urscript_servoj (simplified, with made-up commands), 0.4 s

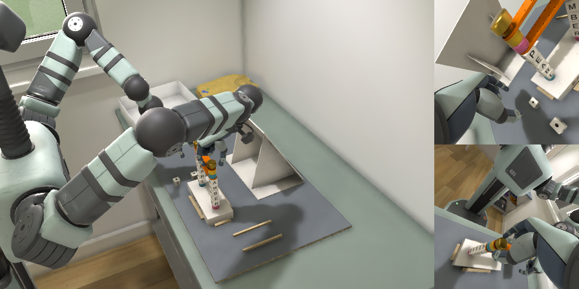R joints 128 6 33 68 -13 -92 -116, 476 -52 959, 0 1 -100, -90 44 0, 19, tips 13 17 105, 13 62 106, 6 36 63, -8 34 55. L joints 140 25 36 125 38 14 -9, 483 141 861, 0 1 -100, -99 14 0, 31, tips 13 -10 104, 13 -69 105, 6 -36 62, -8 -34 55. Torso joints 612. Base. Camera 187 -862 1629, 29 76 -58, 91 -40 -7
right: servoj([2.2402, 0.0989, 0.5724, 1.1919, -0.2296, -1.5989, -2.0259])
right: rq_move(194)
right: set_thumb([0.013, 0.017, 0.105])
right: set_index([0.013, 0.062, 0.106])
right: set_middle([0.006, 0.036, 0.063])
right: set_ring([-0.008, 0.034, 0.055])
left: servoj([2.4486, 0.4302, 0.6366, 2.1843, 0.6675, 0.2455, -0.1648])
left: rq_move(158)
left: set_thumb([0.013, -0.010, 0.104])
left: set_index([0.013, -0.069, 0.105])
left: set_middle([0.006, -0.036, 0.062])
left: set_ring([-0.008, -0.034, 0.055])
set_torso([0.612])
set_base([0.000, 0.000, 0.0000])

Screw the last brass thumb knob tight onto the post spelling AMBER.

right: servoj([2.1956, -0.1241, 0.4408, 0.9982, -0.5201, -1.9142, -2.3989])
right: rq_move(193)
right: set_index([0.013, 0.061, 0.106])
right: set_middle([0.006, 0.036, 0.062])
left: servoj([2.4477, 0.4295, 0.6369, 2.1846, 0.6672, 0.2470, -0.1640])
left: rq_move(157)
left: set_thumb([0.013, -0.009, 0.104])
set_base([0.000, 0.000, 0.0003])
